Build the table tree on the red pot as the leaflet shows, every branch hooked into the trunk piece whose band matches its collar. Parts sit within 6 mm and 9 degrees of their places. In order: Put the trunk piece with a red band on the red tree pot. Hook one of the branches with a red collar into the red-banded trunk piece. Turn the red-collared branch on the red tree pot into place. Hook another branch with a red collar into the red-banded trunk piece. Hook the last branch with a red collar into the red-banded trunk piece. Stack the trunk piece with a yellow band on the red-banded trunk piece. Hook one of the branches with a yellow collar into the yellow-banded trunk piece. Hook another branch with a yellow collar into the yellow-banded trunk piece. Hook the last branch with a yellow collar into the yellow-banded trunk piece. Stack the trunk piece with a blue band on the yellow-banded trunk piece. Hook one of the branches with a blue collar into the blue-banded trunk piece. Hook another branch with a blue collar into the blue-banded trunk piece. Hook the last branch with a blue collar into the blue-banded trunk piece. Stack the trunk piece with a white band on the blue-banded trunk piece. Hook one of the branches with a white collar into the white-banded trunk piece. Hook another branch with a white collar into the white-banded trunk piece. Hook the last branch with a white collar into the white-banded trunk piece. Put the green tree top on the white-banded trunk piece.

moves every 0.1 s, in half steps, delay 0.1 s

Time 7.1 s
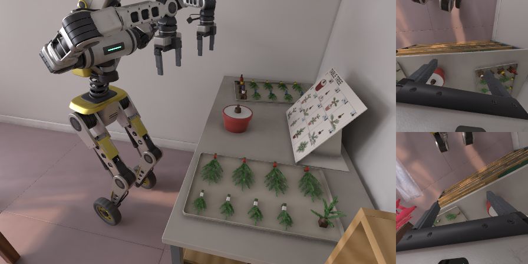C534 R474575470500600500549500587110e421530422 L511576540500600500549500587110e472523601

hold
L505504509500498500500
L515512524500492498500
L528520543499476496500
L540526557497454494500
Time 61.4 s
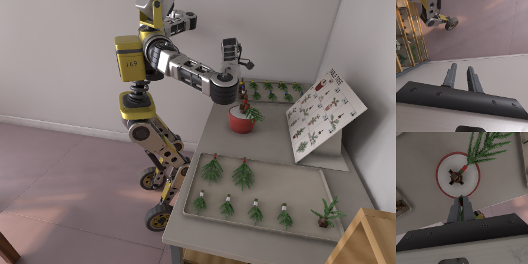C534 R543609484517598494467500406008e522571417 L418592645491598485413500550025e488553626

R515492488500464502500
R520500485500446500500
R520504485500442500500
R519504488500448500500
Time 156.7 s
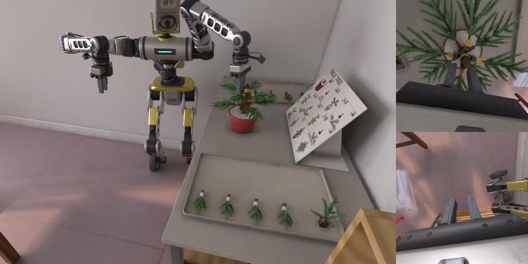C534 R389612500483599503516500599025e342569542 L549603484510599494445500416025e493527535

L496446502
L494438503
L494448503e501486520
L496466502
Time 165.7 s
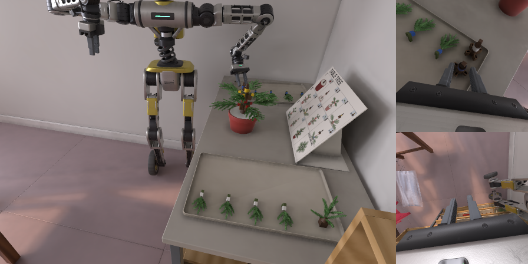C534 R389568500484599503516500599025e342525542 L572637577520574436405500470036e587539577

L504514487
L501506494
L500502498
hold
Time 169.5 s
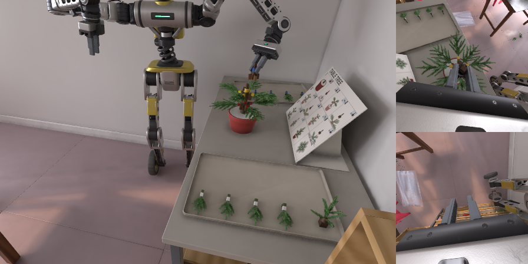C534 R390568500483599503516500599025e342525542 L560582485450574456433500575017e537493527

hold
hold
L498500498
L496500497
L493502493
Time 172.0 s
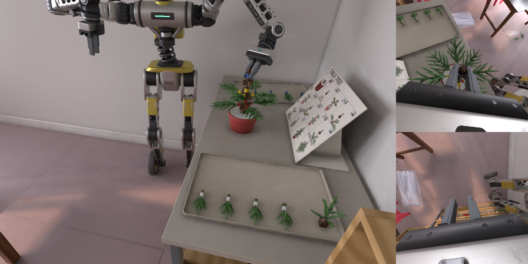C534 R389568500484599503516500599025e342525542 L553586479450574455434501575017e533495524

L500512500
L500512500e495512489
L500510500e488516483
L500508500e490512487
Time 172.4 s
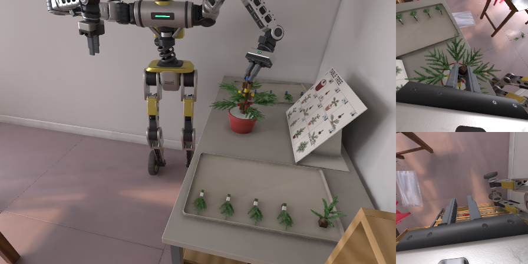C534 R389568500483599503516500599025e342525542 L553588479450574455434501575017e532497522

hold
hold
R500500500
hold
L500502500502500500519
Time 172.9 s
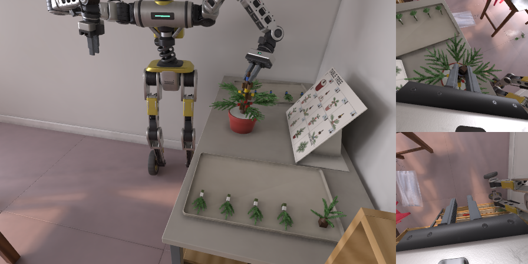C534 R389568500484599503516500599025e342525542 L553588479450574455434501575017e532498521

hold
hold
L500500500
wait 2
L511494509
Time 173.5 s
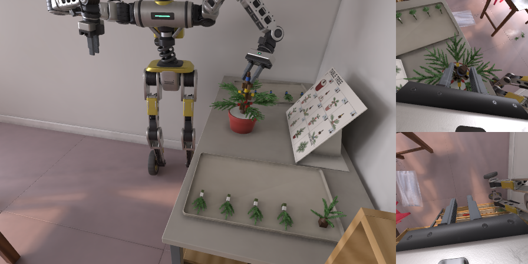C534 R389568500484599503516500599025e342525542 L553589479450575456434500575036e532498521

L523484519
L536466532
L545450539
L538440533
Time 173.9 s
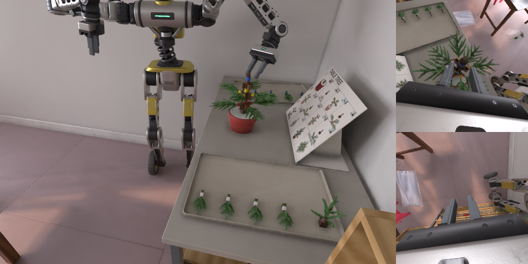C534 R389568500484599503516500599025e342525542 L561582485450575456434501575036e535495525

L523440521e501470526
L511454511
L504470503
L502486500
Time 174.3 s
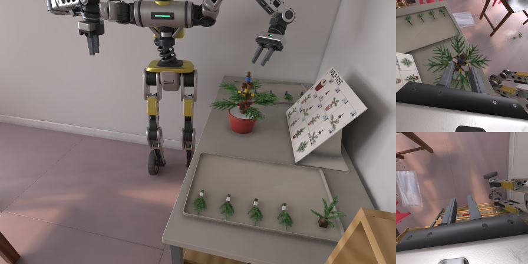C534 R389568500484599503516500599025e342525542 L564572488450575456434500575036e534490529

hold
hold
hold
R500504500e500506500 L500504500e498504502
R500518500e500518500 L500518500e498516502
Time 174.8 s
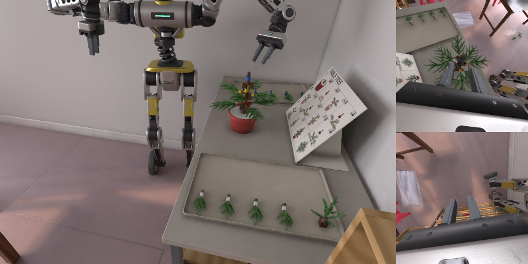C534 R389569500484599503516500599025e342526542 L564572488450575456434500575036e534490529

R500534500e500534500 L500534500e500532500
R500546500e500542500 L500546500e502542498
R500552500e498546500 L500552500e502546498
R500548500e500544500 L500548500e500544498
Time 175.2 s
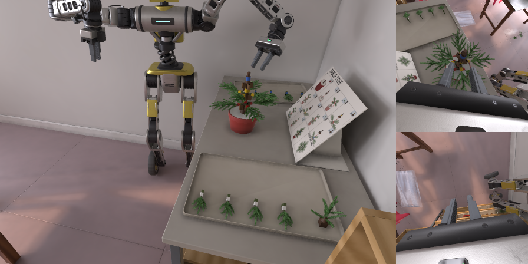C534 R389578500484599503516500599025e342534542 L564581488450575456434500575036e534499528

R500538500e500540500 L500538500e498540500
R500524500e502534500 L500524500e495532505
hold
hold
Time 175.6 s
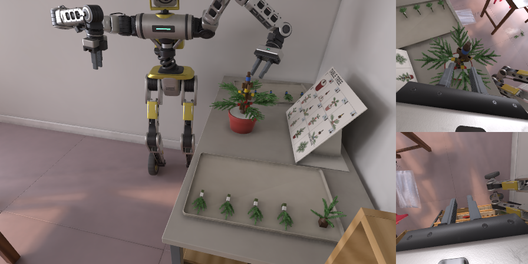C534 R389584500484599503516500599025e342541542 L564587488450575456434500575036e534505529

hold
hold
hold
L503488512500502498500
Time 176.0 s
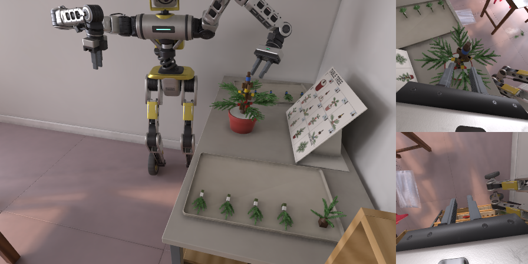C534 R389583500483599503516500599025e342541542 L564586488450575456434500575036e534505529

L507478527499506494500
L515482553498520486500
L522498576499536476500
L525510590500552468500e504488516
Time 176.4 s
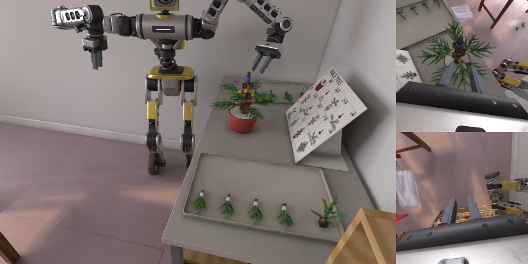C534 R389583500484599503516500599025e342541542 L568583499452579462446508584036e533502531

L526518592502562466489e504490514
L526524592502566468500e505494507
L527528589504568471500e505498505
L527530589505570473500e507498505
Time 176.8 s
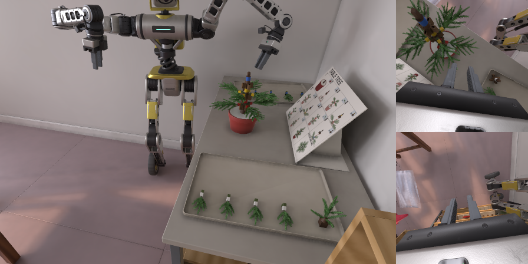C534 R389583500484599503516500599025e342541542 L573588518460590484494515599025e534501534

L527528589505572477500e507498505
L527530587508572483500e506504497
L527532585510574487500e496526470
L527536585513574490500e492540453
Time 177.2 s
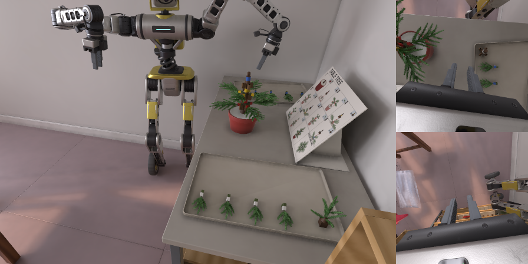C534 R389583500483599503516500599025e342541542 L580595538471595507547508588025e535503532

L525540584513574492500e493552446
L524548580516574498500e497560448
L523552574518574502500e502560455
L520560566521572505500e507566459
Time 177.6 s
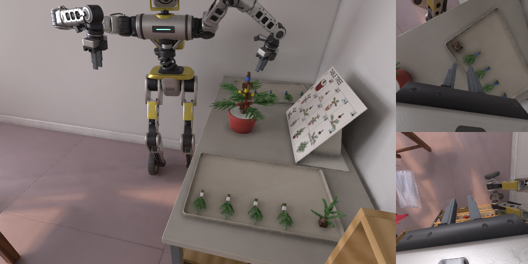C534 R389584500484599503516500599025e342541542 L585605555484594531586498550025e535514522

L518566560521570507500e507568463
L517574554524568511500e507580463
L514582547524562513500e510582468
L510584533517544510500e513574478
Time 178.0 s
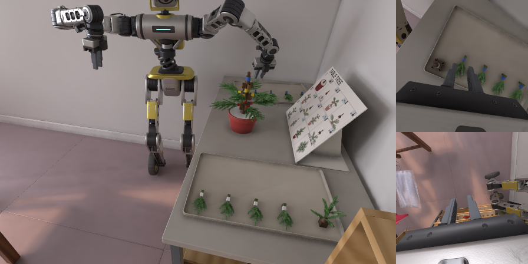C534 R389583500484599503516500599025e342541542 L589621567498586552600501502025e537531514

L504580520509524507500e516574486
L501562510504510503500e511558491
L501540504
L500518500
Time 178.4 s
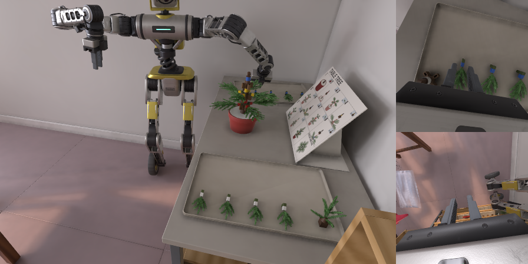C534 R389583500484599503516500599025e342541542 L590634570501583556600504491025e540543512

L500506500
hold
hold
L501510506
L504524514
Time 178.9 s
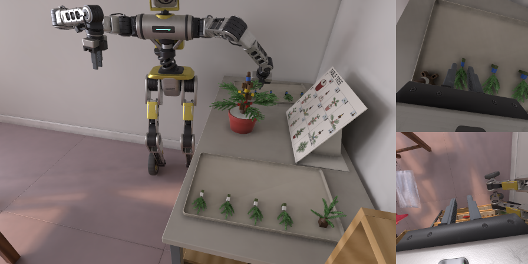C534 R389583500484599503516500599025e342541542 L590635570501583556600504491025e541544512

L504532520
L503532520
L502524516
L502516512
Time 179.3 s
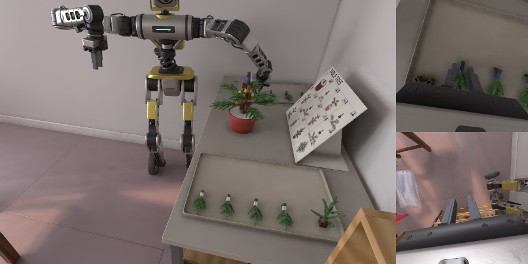C534 R389583500484599503516500599025e342541542 L591642574501583556600504491025e545548514

hold
hold
hold
L500500500500500500475
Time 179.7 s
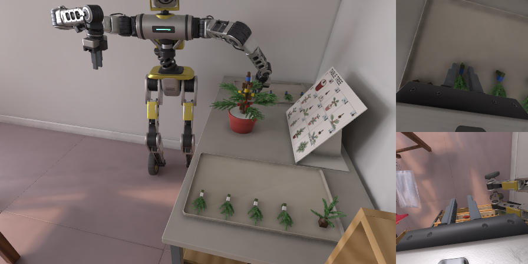C534 R389583500484599503516500599025e342541542 L591643575501583556600504491025e546549514

hold
hold
hold
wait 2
L498480500
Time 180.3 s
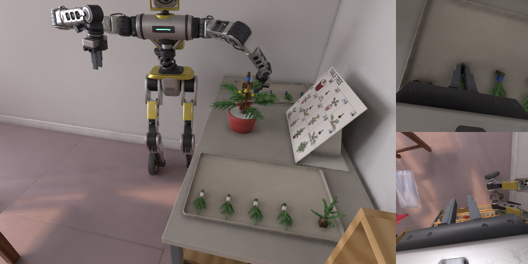C534 R389583500484599503516500599025e342541542 L591643575501583556600504491008e546549514

L498456498498500500500
L497424492496506502500
L494400485495512505500
L488388469491522509500e451398508
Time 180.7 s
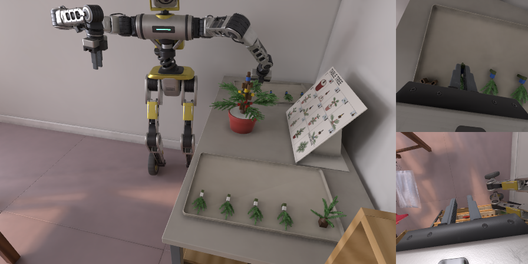C534 R389583500483599503516500599025e342541542 L590628573502585553599505487008e541536514

L480388456488530514500e438392516
L474394441488534514500e417414513
L469404427487534512500e403436510
L463416412485536512500
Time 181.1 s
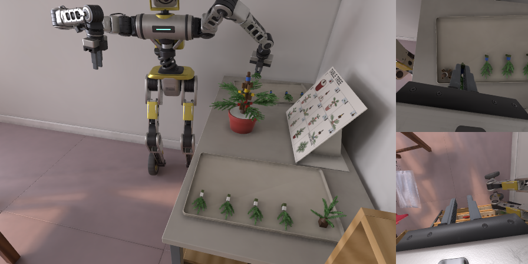C534 R389584500483599503516500599025e342541542 L586608563506589545593511466008e530520516

L460428404485536512500e403460516
L455438399487538510500e405480512
L454446393487538510500e414480519
L452450391487538508500e429476527
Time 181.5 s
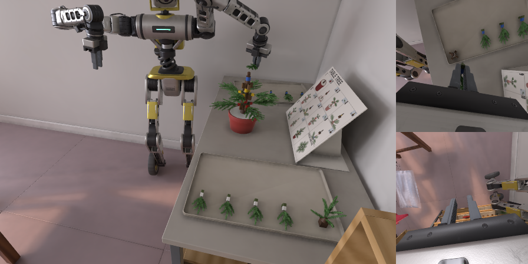C534 R389583500483599503516500599025e342541542 L575591539510594532577513438008e503510521

L454450391487538508500e439478530
L454450391487538506500e449482529
L452452391487538506500e459482529
L452450391486538504500e472480530
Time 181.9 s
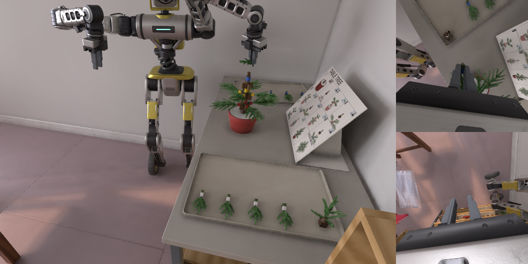C534 R389583500483599503516500599025e342541542 L564580516513597520556509417008e492506528

L454452391488538502500e483478528
L454458389488538502500e495482521
L454468389490536501500e499490510
L459490400492528499500e501504494
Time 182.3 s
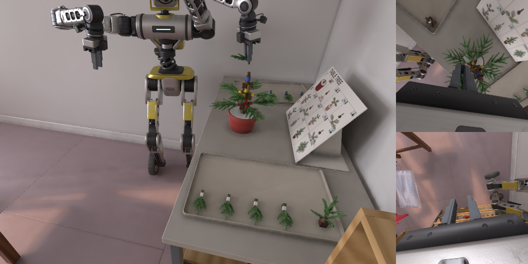C534 R389583500483599503516500599025e342541542 L555572495516598509533504406008e489503532

L468514419494518499500e502516484
L481540446496510501500e499528476
L490558469498506500500e496532472
L498554486
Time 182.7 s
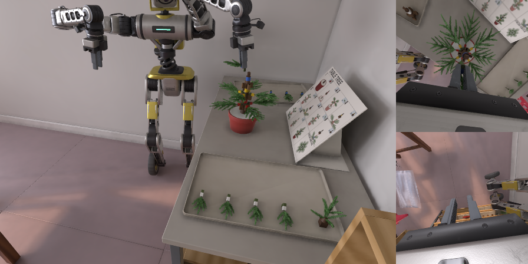C534 R389583500484599503516500599025e342541542 L548578480517598504521500402008e489508527

L501540496
L502522502
hold
hold
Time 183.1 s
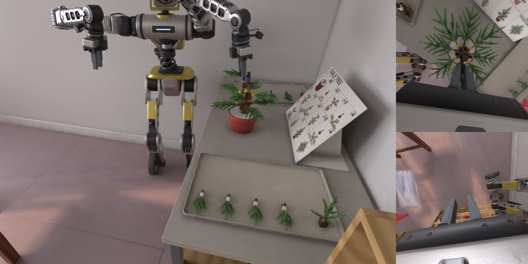C534 R389583500484599503516500599025e342541542 L549584479517598503520500402008e489510525

hold
L500502500
L502504500
L502506500498500502500
L502506500
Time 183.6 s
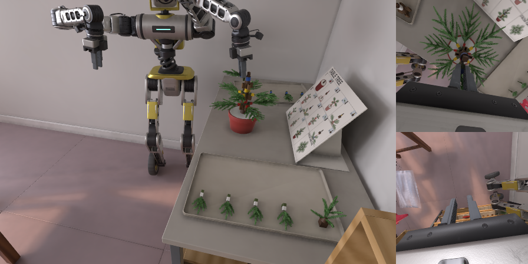C534 R389583500484599503516500599025e342541542 L549584479517599503520500402008e489510525

L502508500
L502510500
L500512500
L500512500
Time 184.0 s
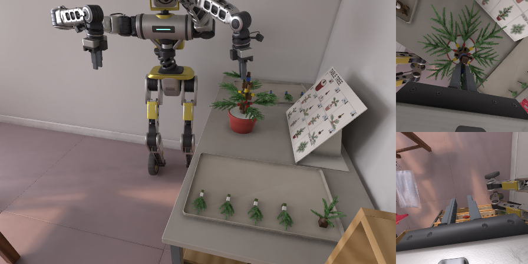C534 R389583500484599503516500599025e342541542 L549586479517599503520499402008e490510525

L500510500
L500510500
L500512500
L500512500
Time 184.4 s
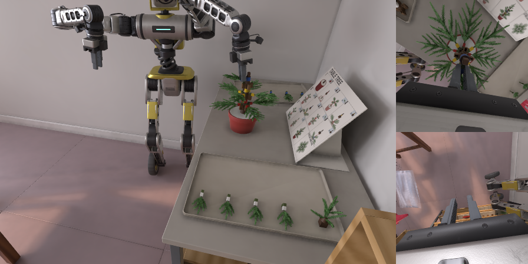C534 R389583500484599503516500599025e342541542 L549589479517599503520499402008e490512524

L500510500
L500510500
L500508500
hold
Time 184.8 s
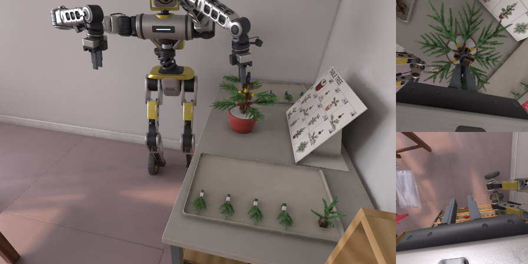C534 R389583500484599503516500599025e342541542 L549591479516599503520499402008e490512523

hold
L500500500500500500517
hold
hold
hold
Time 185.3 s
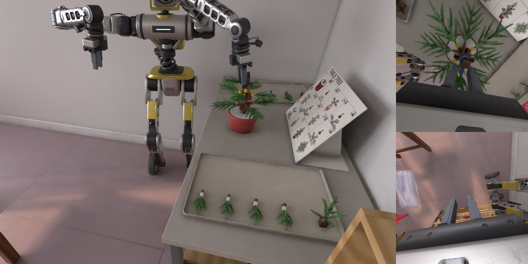C534 R389583500484599503516500599025e342541542 L549591479517599503520499402025e490512523

hold
hold
L498480500
L498456502
L501436510502496500500
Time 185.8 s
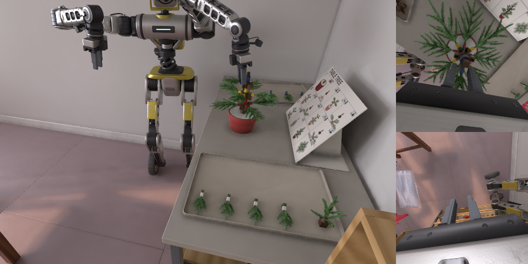C534 R389583500483599503516500599025e342541542 L549590479516599503520499402025e489512524

L509432523502492502500e505472522
L528446545504486501500e513470521
L547468569506480501500e520476514
L563494587510470501500e527486503
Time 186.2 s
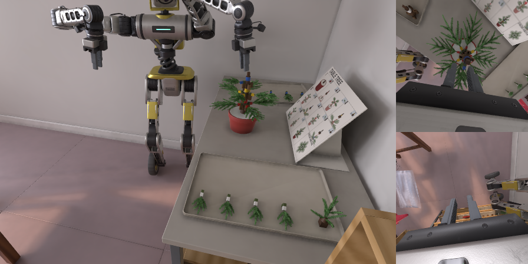C534 R389583500484599503516500599025e342541542 L553576486516599506528502404025e491505528

L571512596512464500500e535496492
L575528599512460498500e542504485
L575536597512460497500e550510480
L575538597514460496500
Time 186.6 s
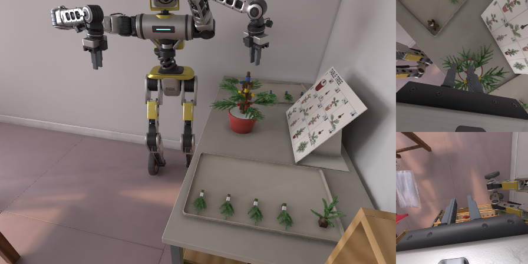C534 R389584500484599503516500599025e342541542 L569579507513598518553509416025e500505526

L575538597513462494500e556536463
L573538598513462494500e560544462
L573538598515462492500e571540471
L573538598515462490500
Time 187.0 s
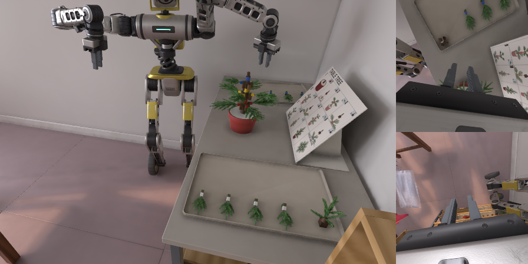C534 R389583500484599503516500599025e342541542 L583586525509595529573513433025e510511520

L573540596515462490500
L570548592515464488500
L568558588515464488500
L561572583516464486500e584572495
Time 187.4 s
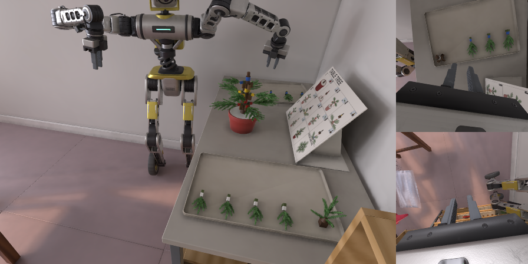C534 R389583500484599503516500599025e342541542 L601597548506590543591513461025e533525515

L552584576516466486500
L540596561514470486500
L530604549511476489500
L518598534507484493500
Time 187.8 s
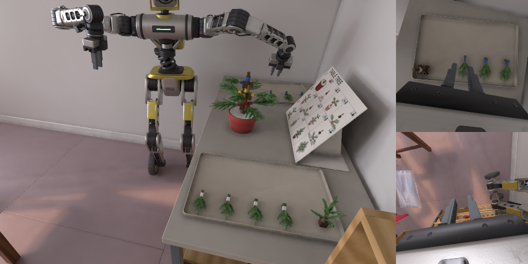C534 R389583500484599503516500599025e342540542 L611613562502585553598508483025e545539515

L509586521503492496500e528556511
L501564510
L499542504
L500522500
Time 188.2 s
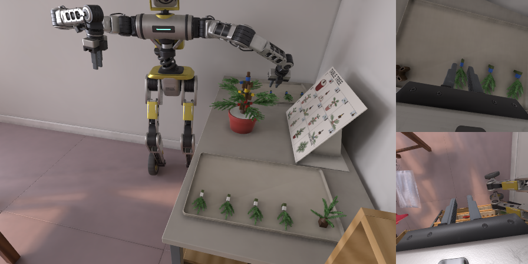C534 R389583500484599503516500599025e342541542 L613633568501583556600504492025e552554517

hold
hold
hold
L501512508
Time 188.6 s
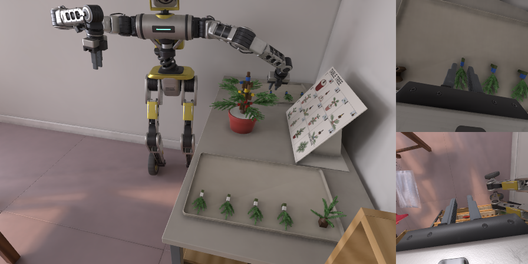C534 R389583500484599503516500599025e342541542 L613635567501583556600504491025e552554517

L502524516
L503532520500498500500
L501534520
L500526518
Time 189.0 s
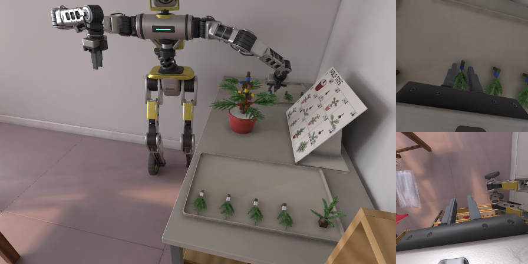C534 R389583500484599503516500599025e342541542 L614641571501583556600504492025e555558519

L499518510
L501508504
hold
hold
